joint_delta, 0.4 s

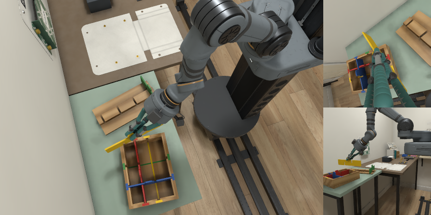R joints -50 39 42 136 14 -52 13, 629 206 159, 71 13 -69, 18 -98 1, 10. Torso joints 807. Base. Camera 602 475 1024, -11 -36 -93, -95 32 -1

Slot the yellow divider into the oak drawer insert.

R576455500505283489514490 B500500500
